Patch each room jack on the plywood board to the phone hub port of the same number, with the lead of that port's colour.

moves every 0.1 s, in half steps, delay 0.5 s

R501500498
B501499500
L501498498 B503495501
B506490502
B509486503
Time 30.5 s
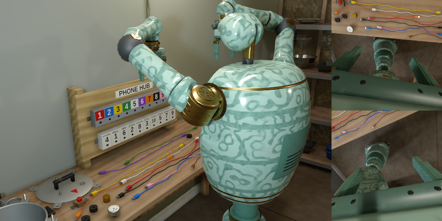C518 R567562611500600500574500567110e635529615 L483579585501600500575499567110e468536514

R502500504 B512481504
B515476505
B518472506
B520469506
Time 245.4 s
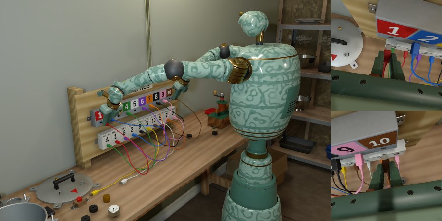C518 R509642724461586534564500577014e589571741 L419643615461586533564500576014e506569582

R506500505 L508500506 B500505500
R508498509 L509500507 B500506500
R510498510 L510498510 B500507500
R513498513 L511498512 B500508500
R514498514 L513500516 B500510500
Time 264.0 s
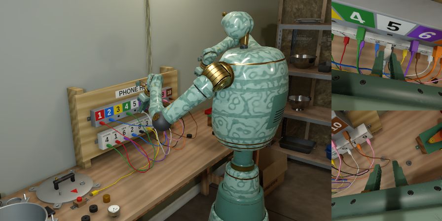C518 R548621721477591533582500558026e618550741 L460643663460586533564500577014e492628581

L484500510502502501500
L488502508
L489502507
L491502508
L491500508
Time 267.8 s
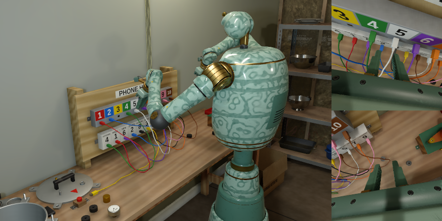C518 R548621721477591533582500558026e618550741 L458635651457585530555499583026e489625570

L465528367498460499500e540462399
L460532371498462499500e544470412
L453536376498462499500e546484432
L445552390498460499500e543508462
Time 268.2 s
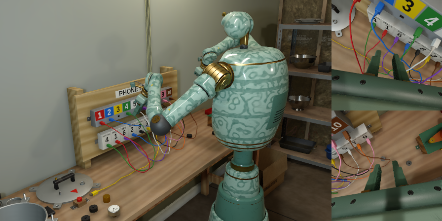C518 R548621721477591533582500558026e618550741 L455637623451585517531499595026e493620546

L438568405498460499500
L431584422499460502500
L427592434499462502500
L425596443499462502500
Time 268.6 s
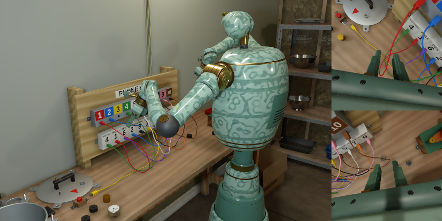C518 R548621721477591533582500558026e618550741 L447643595449586503503499600026e502614527

L426598449500462500500
L430600450500462500500
L435600451499464502500
L446592455499468502500
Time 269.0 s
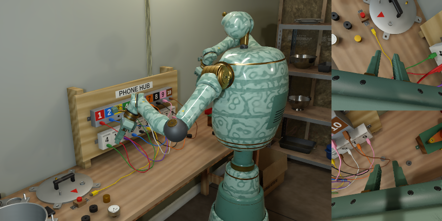C518 R548621721477591533582500558026e618550741 L434658576451586488475499597026e506620529

L461578462499474502500
L476556473500480503500
L487534484500488503500
L495518493
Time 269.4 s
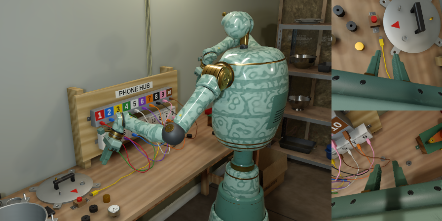C518 R548621721477591533582500558026e618550741 L418679565457587475449500586026e502627541

hold
L500500500500500500500
hold
L502500501500500500503
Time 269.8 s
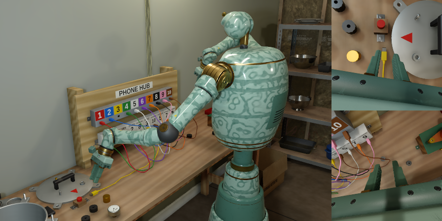C518 R548621721477591533582500558026e618550741 L411694557462587467434500576026e498629551

L503508502
L505518504500498500500
L505528504
L506536505500496500500
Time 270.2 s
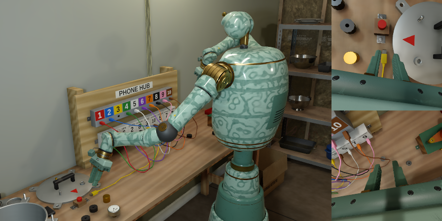C518 R548621721477591533582500558026e618550741 L411696557462586467434500575026e497629552

L505536504
L503530502
L500522500
L501518498
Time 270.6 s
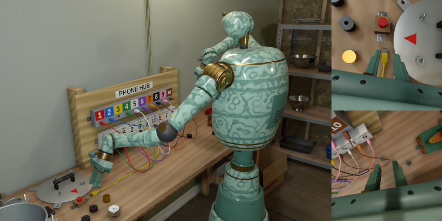C518 R548621721477591533582500558026e618550741 L411699558463586467433500574029e497630554

L502510501
hold
hold
hold
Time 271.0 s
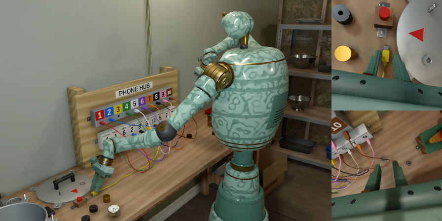C518 R548621721477591533582500558026e618550741 L412706558463586466432500573029e496631558

L500498497500500500471
hold
hold
hold
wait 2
